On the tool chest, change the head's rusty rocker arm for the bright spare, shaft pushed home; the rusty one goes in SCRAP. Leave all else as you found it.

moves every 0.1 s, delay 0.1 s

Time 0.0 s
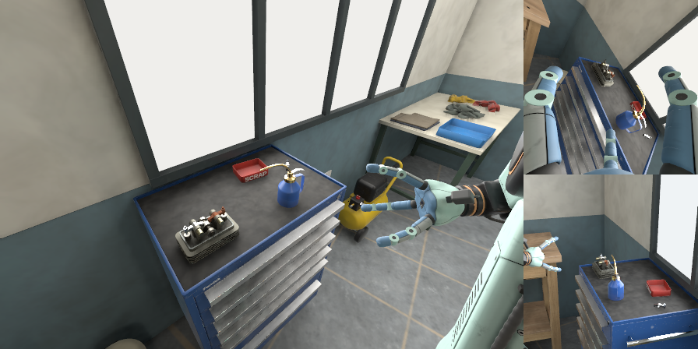C536 R561583337403521515510478597142t500418647i571541647m429541647e565520284

hold
B501499501
B503495503
B506490506
B509484508
B511479511
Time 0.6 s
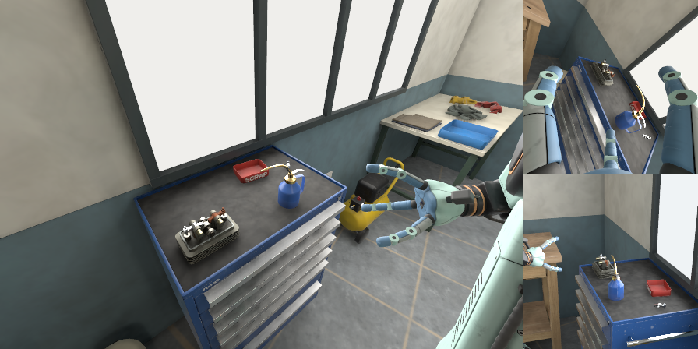C536 R561583337403521515510478597142t500418647i571541647m429541647e566520286

B514476513
B516473516
B518470517
B520466519
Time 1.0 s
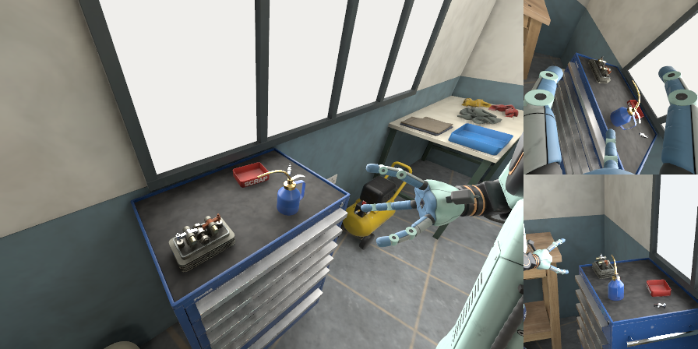C536 R561583337403521515510478597142t500418647i571541647m429541647e566520285

B520465519
B521465520
B521465520
B521465520
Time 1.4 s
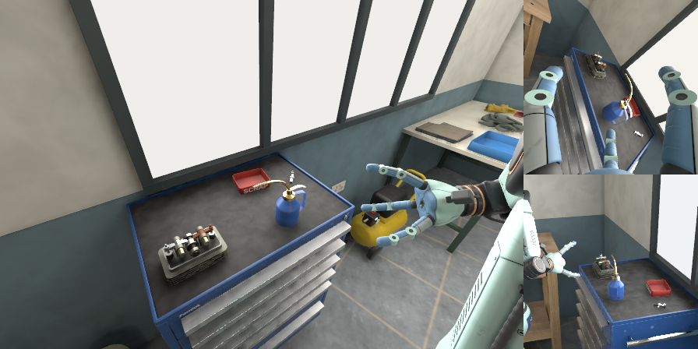C536 R561583337403521515510478597142t500418647i571541647m429541647e565520284

B520466519
B518468518
B517470517
B516473515
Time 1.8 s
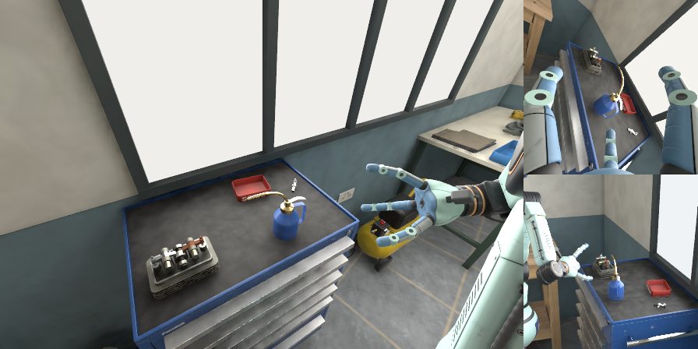C536 R561583337403521515510479597142t500418647i571541647m429541647e566520286

B514477513
B511481510
B508486508
B505491505
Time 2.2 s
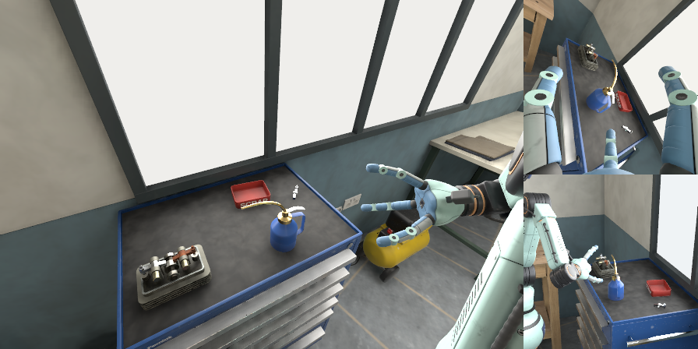C536 R561583337403521515510479597142t500418647i571541647m429541647e565520284

hold
hold
hold
hold
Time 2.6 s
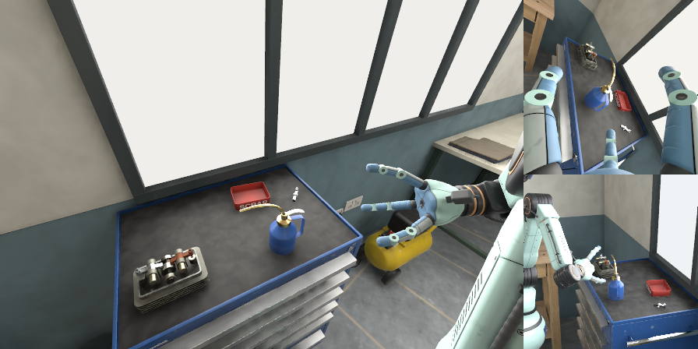C536 R561583337403521515510478597142t500418647i571541647m429541647e565520285

hold
hold
hold
R491499503502500498500
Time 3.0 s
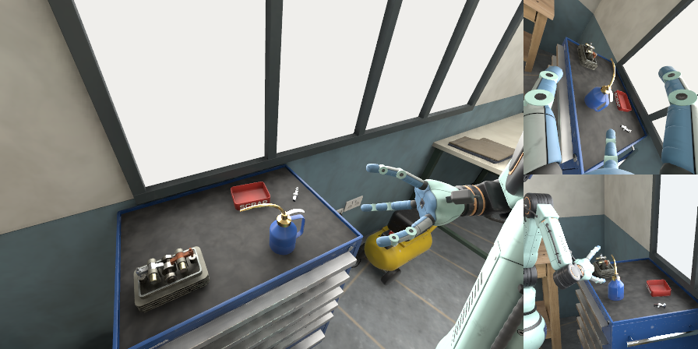C536 R561583337403521515510478597142t500418647i571541647m429541647e565520284

R480499506503500495500
R470499509505501492500
R463498511507501490500
R455498512508501489500
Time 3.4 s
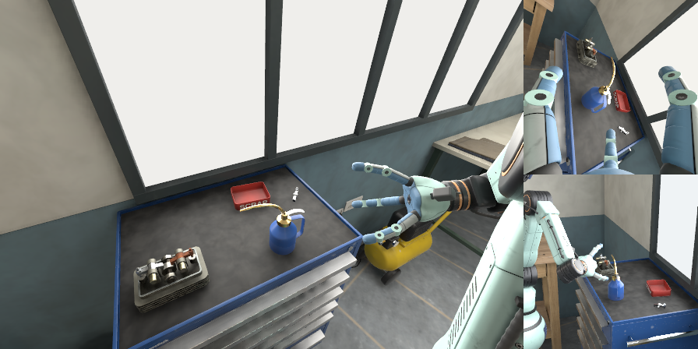C536 R549583341406530517508470595142t500418647i571541647m429541647e556516279

R450498513509501487500
R447499512509500486500
R446500510509500486500
R447501508509500486500
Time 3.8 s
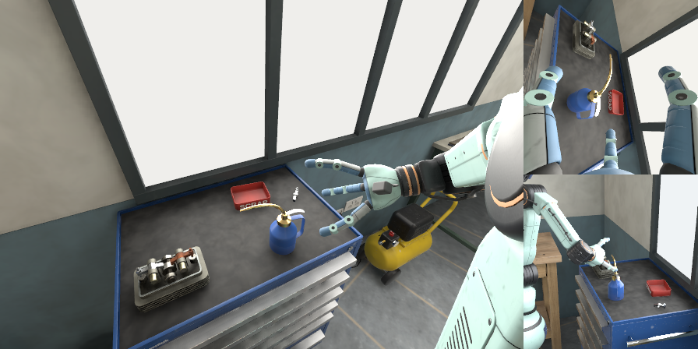C536 R526583346414546522500457590142t500418647i571541647m429541647e543513265

R446503505509500485500
R446505501508501485500
R445506498507501486500
R447508495507500486500
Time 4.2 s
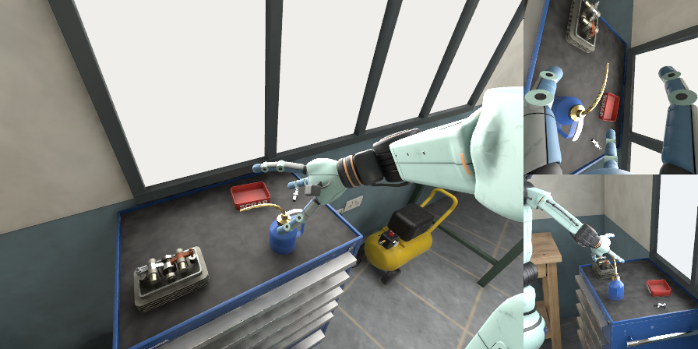C536 R502586348426561529490448585142t500418647i571541647m429541647e541512251

R448510492506500486500
R448512489505501486500
R449513486505502487500
R451513484505502488500
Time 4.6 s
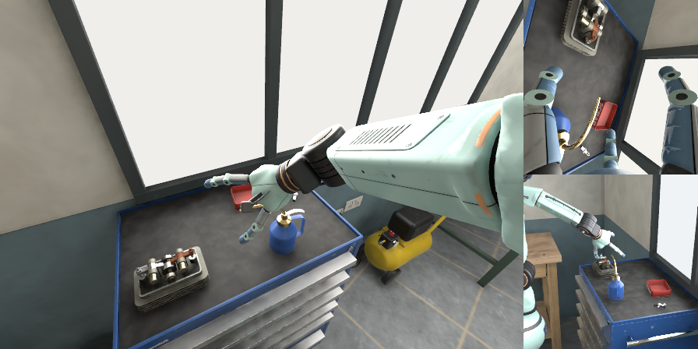C536 R483591344439571534480445581142t500418647i571541647m429541647e549512248

R453513483504501488500
R455513482503501489500
R457513482503502491500
R459514482502502491500
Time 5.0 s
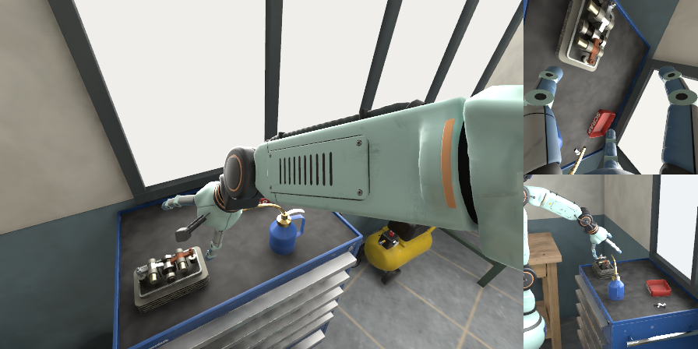C536 R463597337453579539472444578142t500418647i571541647m429541647e548512257

R459515482503503491500
R464519484503503491500
R473524490503502491500
R482526495503501492500
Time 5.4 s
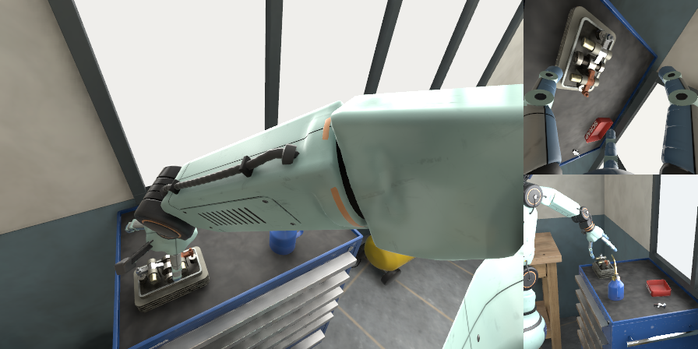C536 R447605329466583544467445577142t500418647i571541647m429541647e536514266

R488523498503500494500
R493518499502500496500
R496513500502500497500
R498508500501500498500
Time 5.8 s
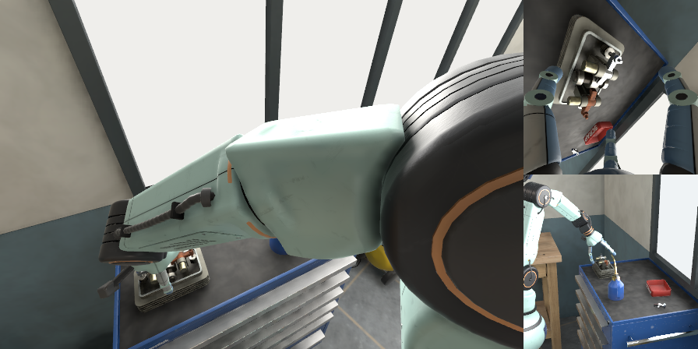C536 R442614329474584548462446575142t500418647i571541647m429541647e527516270

hold
R500500500
hold
hold
Rt500487493i496498500m504498500
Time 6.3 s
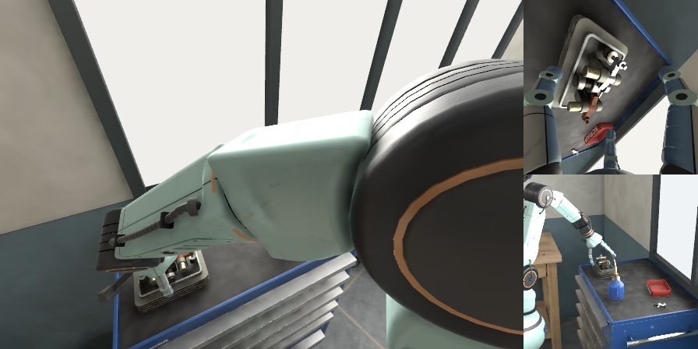C536 R442615329475584548462446575142t500418647i571541647m429541647e526517270

Rt500486493i486492504m514492504
Rt500489494i486492504m514492504
Ri486492503m514492503
Ri490494501m510494501
